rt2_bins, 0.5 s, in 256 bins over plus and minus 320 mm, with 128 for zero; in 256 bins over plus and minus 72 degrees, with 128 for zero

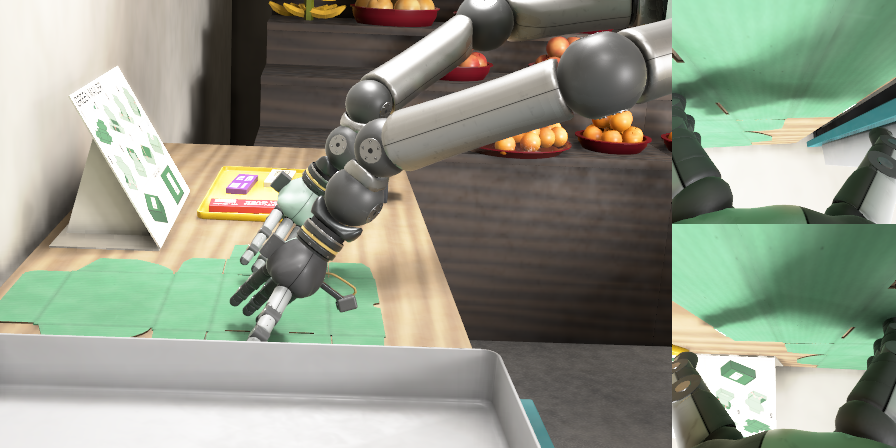R 789 -98 806, 61 -12 -78, 6 99 -11, 126, tips 0 -103 125, 23 102 128, 0 101 129, -23 101 129. L 789 293 807, 59 13 -80, -6 99 11, 126, tips 0 102 125, 23 -102 129, 0 -101 129, -23 -101 129. Base. Camera 712 1537 1309, -3 -96 -27, -100 2 4

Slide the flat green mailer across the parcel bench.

0 99 121 128 128 128 129 0 128 128 128 128 128 128 128 128 128 128 128 128 97 121 128 128 128 130 0 128 128 128 128 128 128 128 128 128 128 128 128 128 128 128
